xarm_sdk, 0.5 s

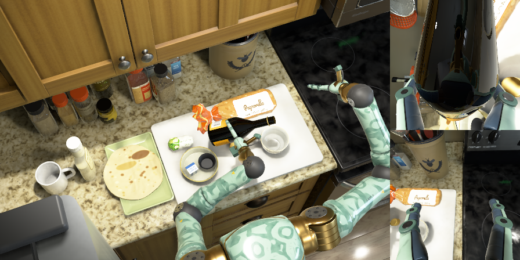R 439 -385 265, 78 7 -62, 9 -100 0, 83, tips 0 -50 96, 0 49 97. L 447 -94 126, 95 0 -32, -31 -30 -90, 69, tips 0 41 96, 0 -39 97. Camera -185 226 1477, 44 -14 -89, -34 -94 -2
right.set_servo_cartesian([439.1, -384.7, 265.2, -179.8, -51.9, 4.8])
right.set_gripper_position(850)
right.move_thumb(0.0, -49.5, 96.4)
right.move_index(0.0, 49.0, 96.9)
left.set_servo_cartesian([447.3, -94.5, 125.8, -109.6, -16.5, -84.5])
left.set_gripper_position(703)
left.move_thumb(0.0, 40.9, 96.2)
left.move_index(0.0, -38.8, 97.2)

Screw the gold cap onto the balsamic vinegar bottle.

right.set_servo_cartesian([438.9, -384.5, 265.3, -179.8, -51.9, 4.8])
left.set_servo_cartesian([449.3, -88.5, 116.8, -105.6, -7.0, -85.3])
left.set_gripper_position(554)
left.move_thumb(0.0, 3.4, 91.4)
left.move_index(0.0, 14.8, 76.8)
